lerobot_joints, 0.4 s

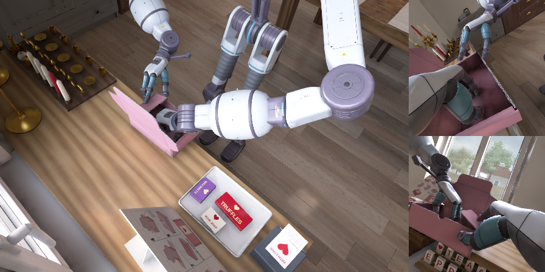R joints 48 54 -97 119 -54 -55 122, 491 -80 816, 53 36 -77, 79 11 60, 40, tips 64 40 148, 30 124 155, 9 76 153. L joints 77 45 -103 98 96 -34 -45, 548 82 782, -2 1 -100, -6 100 1, 28, tips 22 -33 152, 29 -81 153, 6 -83 153. Torso joints 552. Camera 956 563 1720, -44 -34 -83, -68 73 6
{"right_j1.pos": 47.9, "right_j2.pos": 53.8, "right_j3.pos": -97.3, "right_j4.pos": 119.0, "right_j5.pos": -53.7, "right_j6.pos": -55.2, "right_j7.pos": 122.2, "right_grip.pos": 34, "right_thumb_x.pos": 63.7, "right_thumb_y.pos": 39.6, "right_thumb_z.pos": 148.4, "right_index_x.pos": 30.1, "right_index_y.pos": 124.2, "right_index_z.pos": 155.2, "right_middle_x.pos": 9.0, "right_middle_y.pos": 76.1, "right_middle_z.pos": 152.5, "left_j1.pos": 77.0, "left_j2.pos": 44.7, "left_j3.pos": -103.4, "left_j4.pos": 98.0, "left_j5.pos": 96.1, "left_j6.pos": -33.6, "left_j7.pos": -45.3, "left_grip.pos": 24, "left_thumb_x.pos": 21.7, "left_thumb_y.pos": -33.2, "left_thumb_z.pos": 151.7, "left_index_x.pos": 29.4, "left_index_y.pos": -80.7, "left_index_z.pos": 153.0, "left_middle_x.pos": 6.0, "left_middle_y.pos": -83.2, "left_middle_z.pos": 153.2, "t1.pos": 551.7}

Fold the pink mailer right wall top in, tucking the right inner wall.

{"right_j1.pos": 60.9, "right_j2.pos": 56.6, "right_j3.pos": -101.9, "right_j4.pos": 118.4, "right_j5.pos": -34.2, "right_j6.pos": -35.8, "right_j7.pos": 112.9, "right_grip.pos": 35, "right_thumb_x.pos": 60.2, "right_thumb_y.pos": 40.0, "right_thumb_z.pos": 150.4, "right_index_x.pos": 30.0, "right_index_y.pos": 133.4, "right_index_z.pos": 152.6, "right_middle_x.pos": 9.0, "right_middle_y.pos": 79.7, "right_middle_z.pos": 154.2, "left_j1.pos": 75.6, "left_j2.pos": 44.2, "left_j3.pos": -103.3, "left_j4.pos": 96.4, "left_j5.pos": 97.1, "left_j6.pos": -33.1, "left_j7.pos": -47.7, "left_grip.pos": 30, "left_thumb_x.pos": 21.3, "left_thumb_y.pos": -30.4, "left_thumb_z.pos": 152.9, "left_index_x.pos": 29.8, "left_index_y.pos": -85.8, "left_index_z.pos": 153.9, "left_middle_x.pos": 6.0, "left_middle_y.pos": -86.5, "left_middle_z.pos": 154.8, "t1.pos": 550.4}
